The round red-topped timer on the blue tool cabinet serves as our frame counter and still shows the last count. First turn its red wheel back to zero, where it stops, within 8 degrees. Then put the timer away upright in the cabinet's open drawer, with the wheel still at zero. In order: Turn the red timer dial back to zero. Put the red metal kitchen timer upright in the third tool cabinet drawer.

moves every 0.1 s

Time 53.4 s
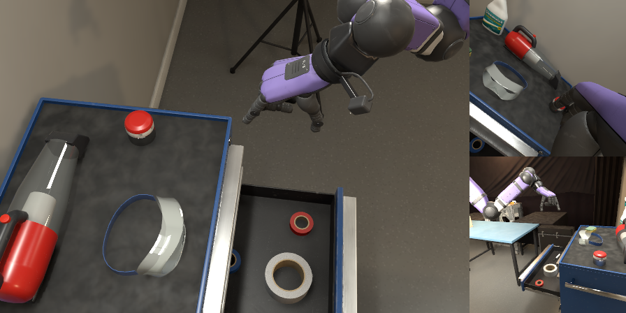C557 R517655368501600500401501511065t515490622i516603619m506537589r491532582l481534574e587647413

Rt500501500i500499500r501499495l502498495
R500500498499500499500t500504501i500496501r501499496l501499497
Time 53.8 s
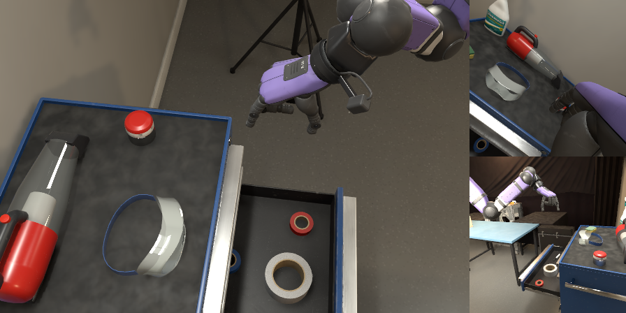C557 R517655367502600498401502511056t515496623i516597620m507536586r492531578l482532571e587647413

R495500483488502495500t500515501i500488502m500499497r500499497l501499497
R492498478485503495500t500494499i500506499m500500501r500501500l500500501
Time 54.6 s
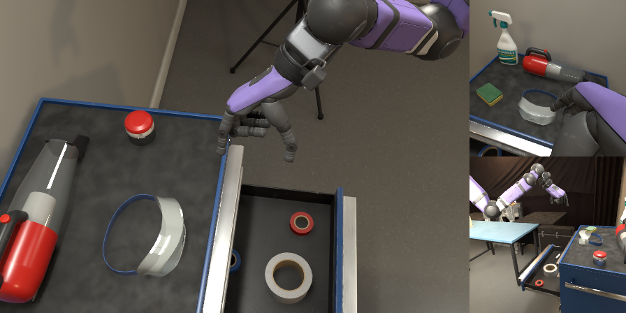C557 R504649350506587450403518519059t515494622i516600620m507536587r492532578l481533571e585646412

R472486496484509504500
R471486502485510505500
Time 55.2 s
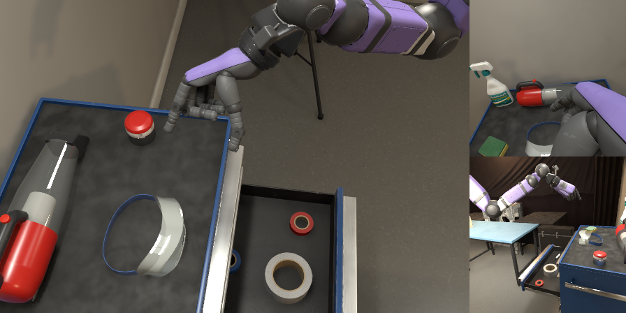C557 R483640353482568429409515538059t515494622i516600620m507536587r492532578l481533571e584645412

R469493527492516507500
R473494529494516507500
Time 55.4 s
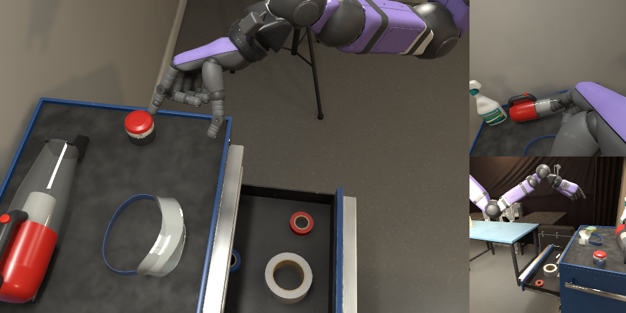C557 R478639357473564428412514545059t515494622i516600620m507537587r492532578l481533571e583645412

R474496533495517507500
R478498536496518506500
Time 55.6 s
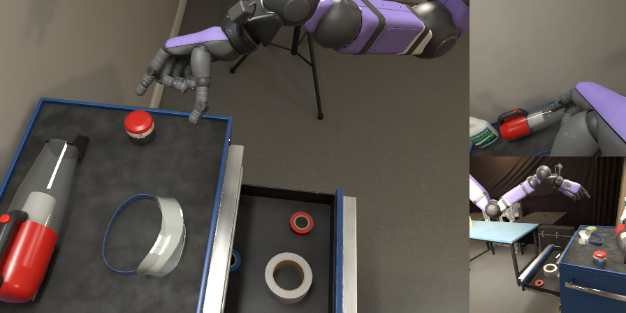C557 R472638364462560430417512555059t515494622i516600620m507537587r492532578l481533571e583645412

R481500538498518505500
R485501540499518504500
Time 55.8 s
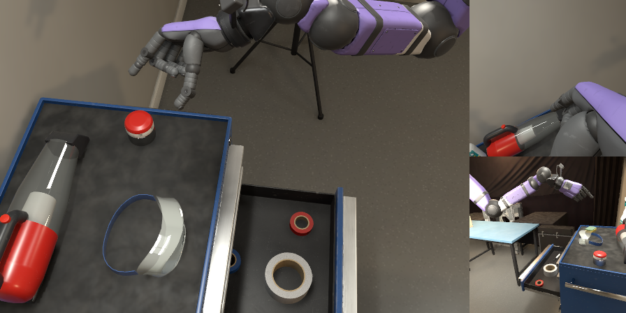C557 R467637375448556436427510567059t515494622i516600620m507537587r492532578l481533571e583644412

R488503541500519504500
R492505543501519503500
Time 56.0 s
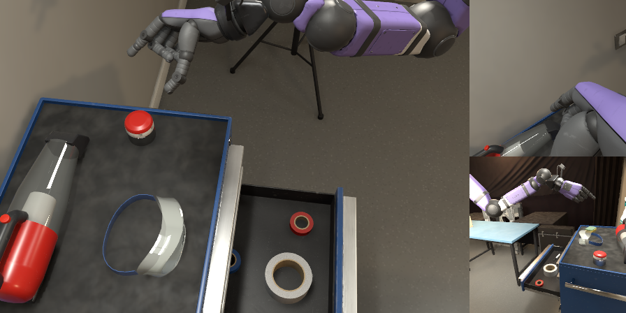C557 R464638384438554443436508577059t515494622i516600620m507537587r492532578l481533571e582644412

R496506543502519502500
R500508544503519501500
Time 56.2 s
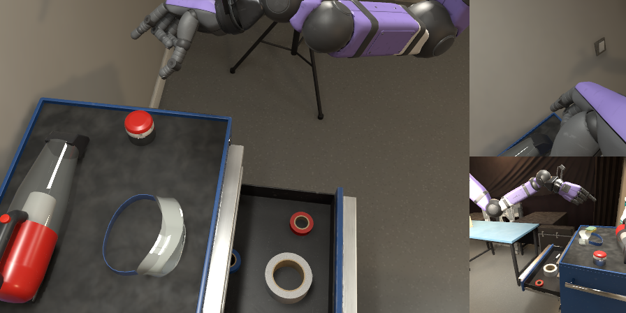C557 R463639392432554450444506583059t515494622i516600620m507537587r492532578l481533571e582644412

R504509542504518501500
R507509540504517500500
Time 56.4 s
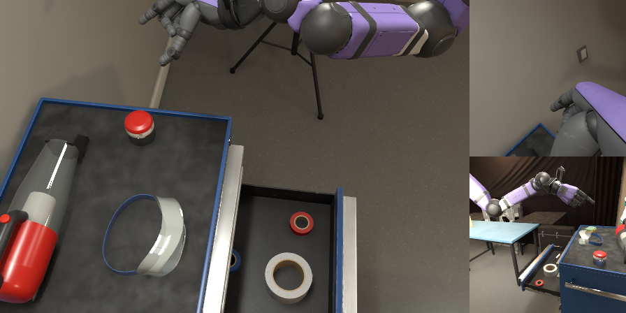C557 R463641401426555461456504590059t515494622i516600620m507537587r492532578l481533571e582644412

R509509535504516499500
R507506526503512499500
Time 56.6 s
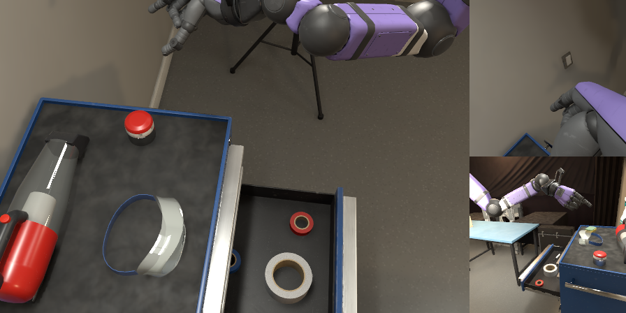C557 R466643411422556473469501595059t515494622i516600620m507537587r492532578l481533571e582644412

R506504516502508499500
R503502508501504499500
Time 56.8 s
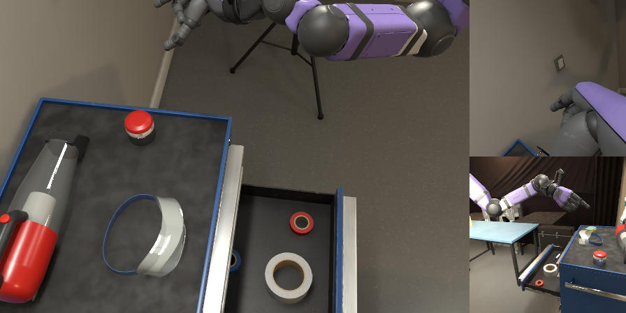C557 R466643414421557477472500596059t515494622i516600620m507537587r492532578l481533571e581643412

R501501502
hold
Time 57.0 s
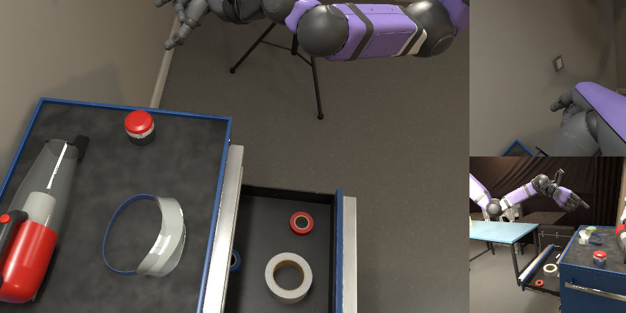C557 R467644414421557478473500596059t515494622i516600620m507537587r492532578l481533571e581643412

hold
hold
R500502500
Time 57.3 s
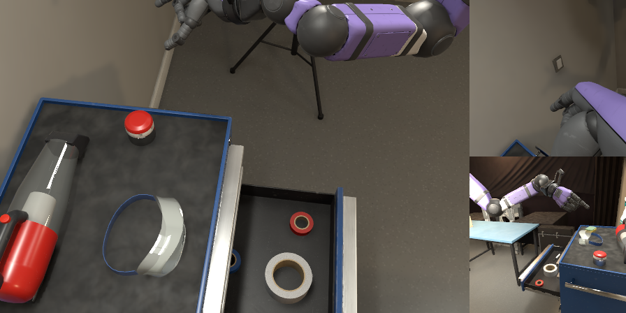C557 R467644414421557478473500596059t515494622i516600620m507537587r492532578l481533571e581643412

R500506500e500505499
R501511500e499511499
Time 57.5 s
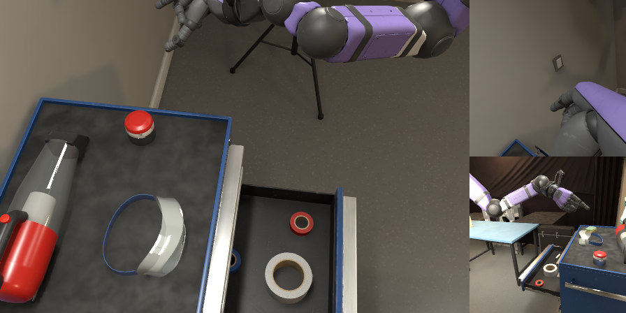C557 R467645414421557478473500596059t515494622i516600620m507537587r492532578l481533571e581644412

R501516500e499516499
R500520500e500519499
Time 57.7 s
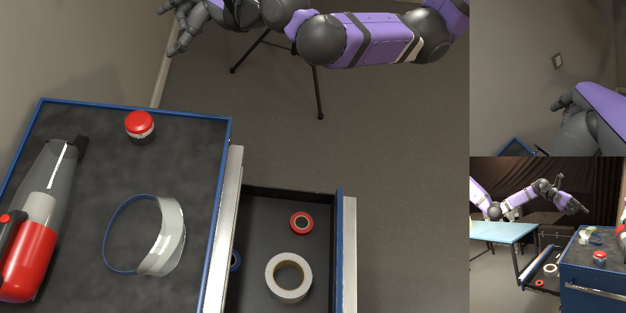C557 R467649414421557478473500596059t515494622i516600620m507537587r492532578l481533571e581647412

R500524500e501521500
R500525500e501522500
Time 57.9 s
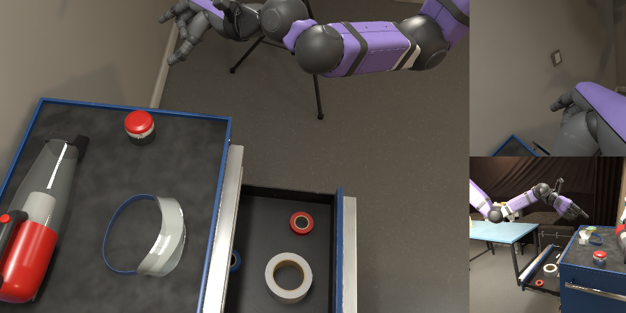C557 R467654414421557478473500596059t515494622i516600620m507537587r492532578l481533571e582652412

R500524500e501522500
R500523500e500521500
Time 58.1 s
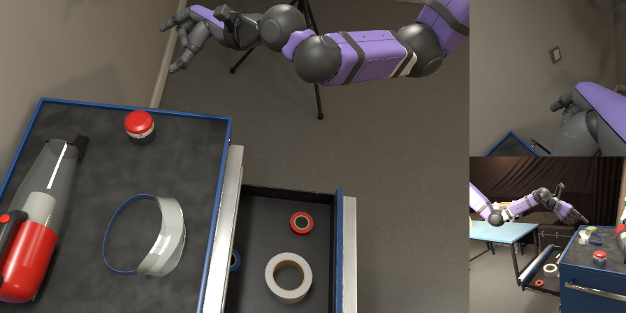C557 R467660414421557478473500596059t515494622i516600620m507537587r492532578l481533571e582657412

R500521500e500520500
R500520500e499520499
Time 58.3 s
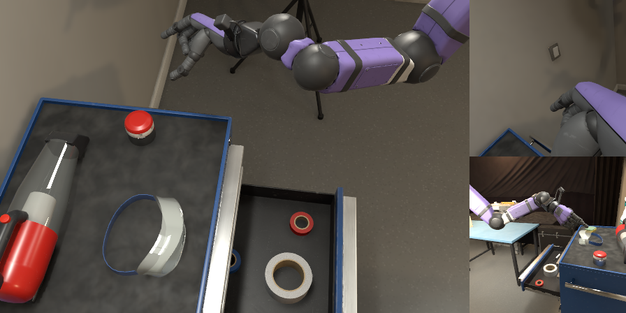C557 R467664414421557478473500596059t515494622i516600620m507537587r492532578l481533571e582661412

R500520500e499521499
R500521500e499521499
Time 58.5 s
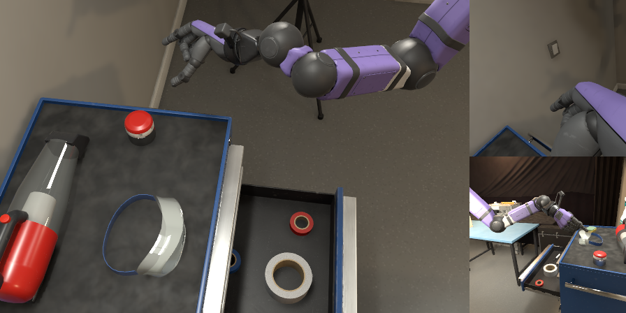C557 R467669414421557478473500596059t515494622i516600620m507537587r492532578l481533571e582666412

R500522500e500521500
R500521500e500520500
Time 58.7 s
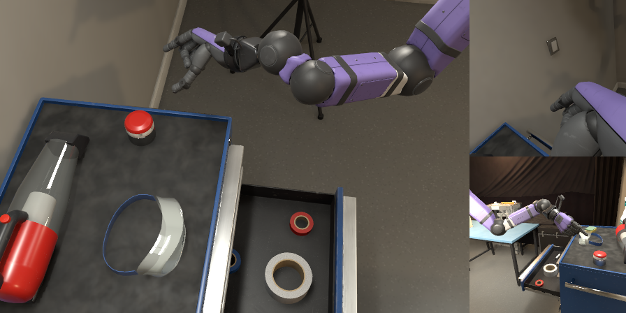C557 R467673414421557478473500596059t515494622i516600620m507537587r492532578l481533571e582670412

R500520500e499520499
R500520500e499520499
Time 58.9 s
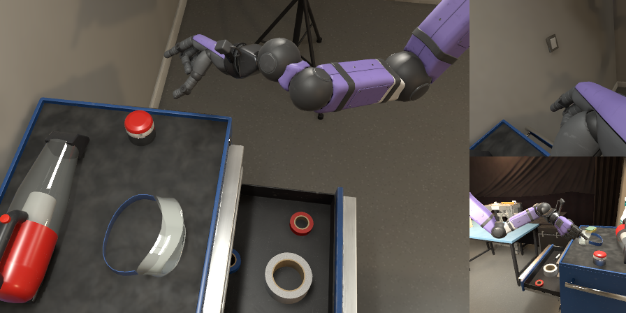C557 R467678414421557478473500596059t515494622i516600620m507537587r492532578l481533571e582675412

R500521500e499521499
R500522500e500521500
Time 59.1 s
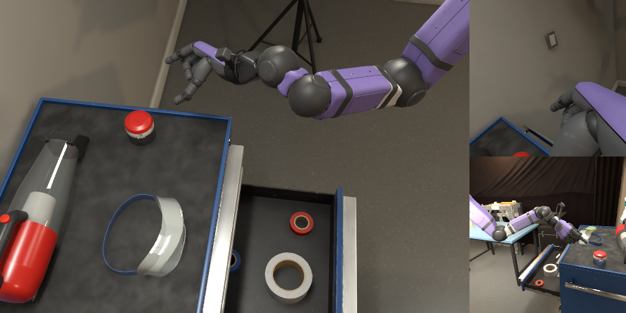C557 R467682414421557478473500596059t515494622i516600620m507537587r492532578l481533571e582679412

R500521500e500521500
R500520500e499520499
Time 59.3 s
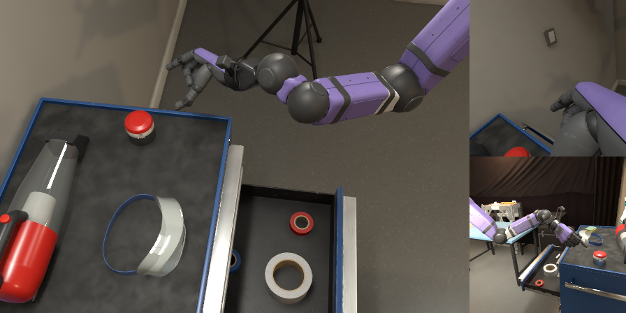C557 R467687414421557478473500596059t515494622i516600620m507537587r492532578l481533571e582684412

R500521500e499521499
R500522500e499521499
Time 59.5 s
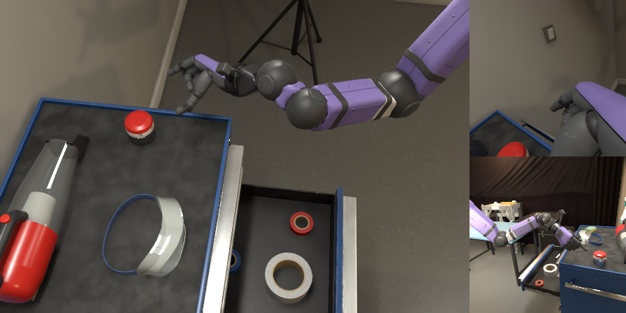C557 R467691414421557478473500596059t515494622i516600620m507537587r492532578l481533571e582688412

R500522500e500521499
R500518500e499520499
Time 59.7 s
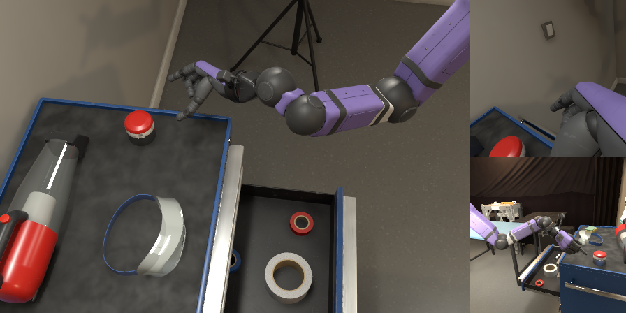C557 R467696414421557478473500596059t515494622i516600620m507537587r492532578l481533571e582693412

R500514500e497518498
R500508500e497512498
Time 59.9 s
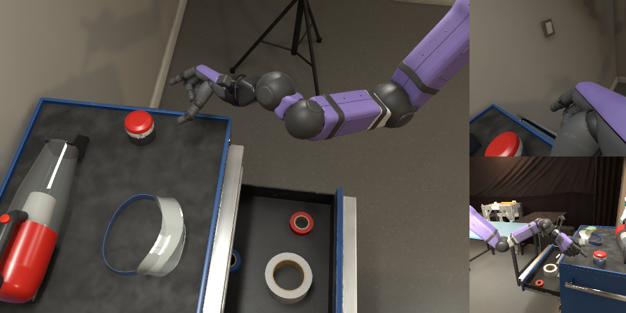C557 R467698414421557478473500596059t515494622i516600620m507537587r492532578l481533571e581697412

hold
hold
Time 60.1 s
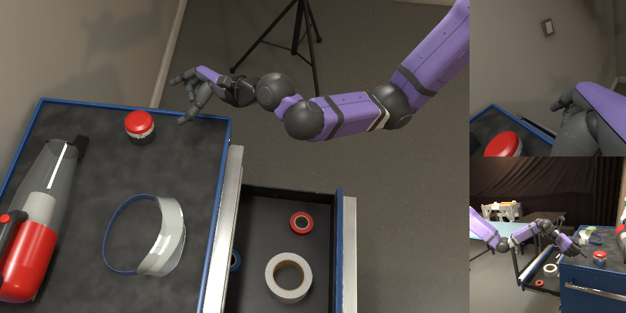C557 R467698414421557478473500596059t515494622i516600620m507537587r492532578l481533571e581698412

R500501500
hold
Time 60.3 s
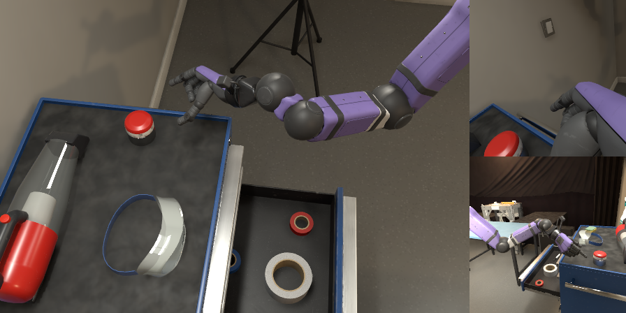C557 R467698414421557478473500596059t515494622i516600620m507537587r492532578l481533571e581698412

hold
R495503496500502500500t500505500i499496501
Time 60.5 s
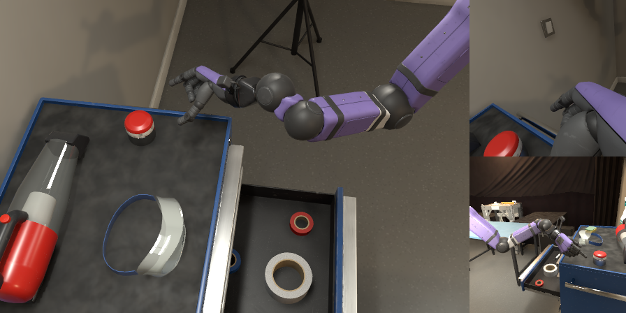C557 R467698414421557478473500596059t515494622i516600620m507537587r492532578l481533571e581698412

R489506491500504500500
R482509485500507500500t500505500i500496501
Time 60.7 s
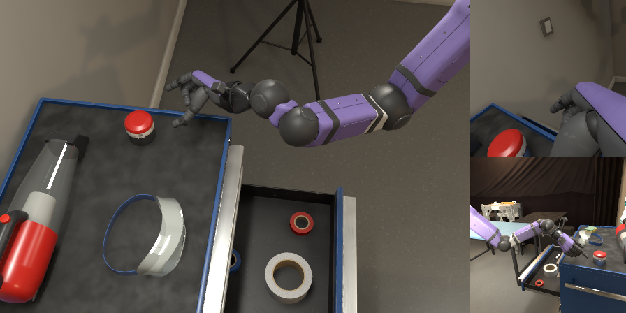C557 R465700413420557480476500597054t515498622i515597620m507537587r492532578l481533571e579697410

R477512484500508500500t500503500i500497501
R473513485500508500500t500508501i500494502m500499499r500499499l501500499
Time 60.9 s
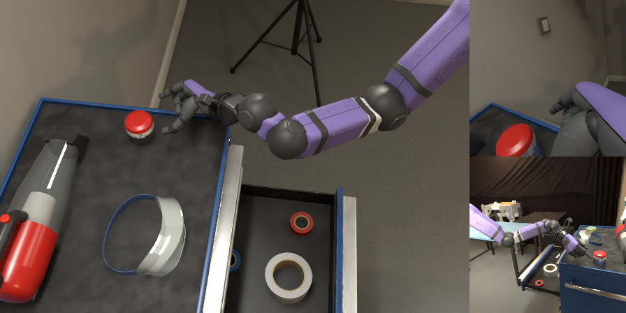C557 R460702409419557485482500598051t515500622i515595621m507537587r492532578l481533571e575692406

R472513490500509500500t500501500i500499500m499500500r500499500l501500500
R476511493500508500500t500507500i500494501r500499499l501500500
